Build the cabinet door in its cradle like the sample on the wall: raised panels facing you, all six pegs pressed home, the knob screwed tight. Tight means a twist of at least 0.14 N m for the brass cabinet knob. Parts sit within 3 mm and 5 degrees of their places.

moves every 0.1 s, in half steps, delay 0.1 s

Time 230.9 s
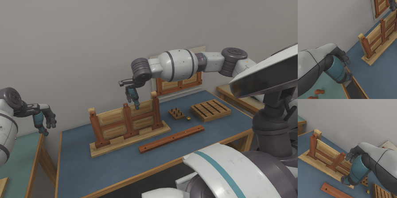C530 R474620450500600501459499591065t521515653i534601655m509601654e595572452 L373618405500600501509501400034t521469653i533415655m509415655e408588275

R594602509496502498500e584552520
R580616515e575560515
R571624515498502499500e566566511
R569622514e568564507
R568618516e564562503
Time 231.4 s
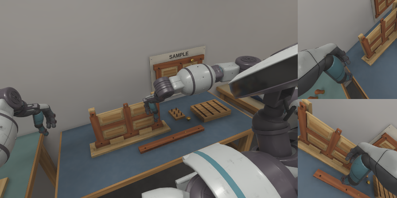C530 R497647452500600500461500592065t521515653i534601655m509601654e617585457 L373618406500600501509501400034t521469653i533415655m509415655e408589275

R568618516498502499500e563564500
R563610513e555560496
R552602513e547554495
R536588509e530546495
R521576504e513538496
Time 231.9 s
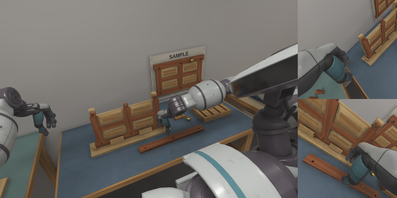C530 R512675456500600499461501592065t521515653i534601655m509601654e633600457 L373618406500600501509501400034t521469653i533415655m509415655e408588275

R511560501
R504544502
R502524501
R500508500
hold
